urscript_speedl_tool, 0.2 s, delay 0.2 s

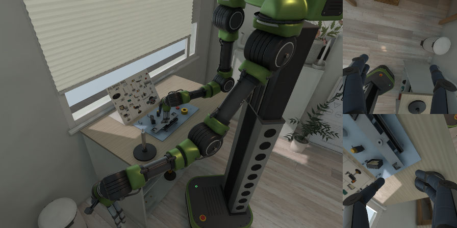R -55 832 1066, -26 96 14, 35 22 -91, 65, tips 0 -42 145, 12 41 146, -12 40 147. L -243 783 405, -9 100 -4, -84 -6 54, 126, tips 0 75 145, 12 -74 147, -12 -74 147. Base. Camera 1803, 1 60 80, 100 -1 0

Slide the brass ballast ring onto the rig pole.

speedl(in_tool([0.099, -0.080, 0.035, 0.22, -0.05, 0.74]), a=5) # right
rq_move(122) # right
set_thumb([0.000, 0.000, 0.000]) # right
set_index([0.000, 0.000, 0.000]) # right
set_middle([0.000, 0.000, 0.000]) # right
speedl(in_tool([0.000, 0.000, 0.000, 0.00, 0.00, 0.00]), a=5) # left
rq_move(0) # left
set_thumb([0.000, 0.000, 0.000]) # left
set_index([0.000, 0.000, 0.000]) # left
set_middle([0.000, 0.000, 0.000]) # left
set_base([0.000, 0.000, 0.00])
